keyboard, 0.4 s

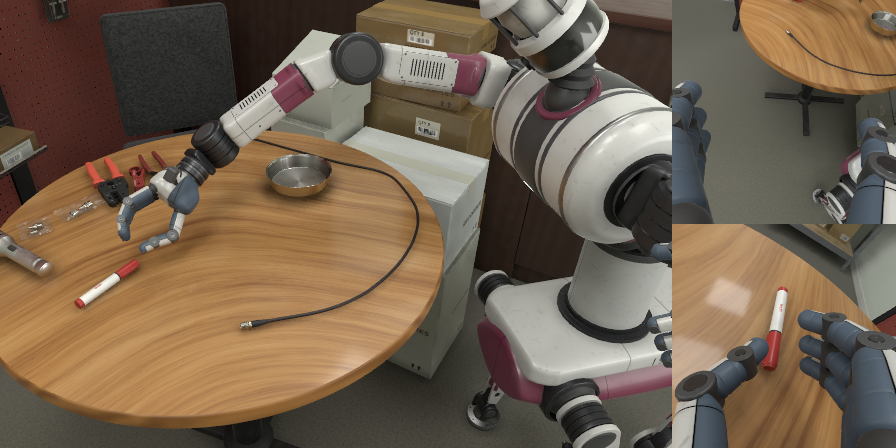R -361 646 859, -55 45 -70, -81 -50 32, 25, tips 0 -22 145, 23 20 147, 0 20 147, -23 20 147. L 361 424 470, -79 52 33, 38 -2 93, 126, tips 0 76 145, 23 -74 147, 0 -74 147, -23 -74 147. Camera 1464, 0 58 81, 100 -1 0

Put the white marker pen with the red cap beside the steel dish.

R> a10 f32 s11
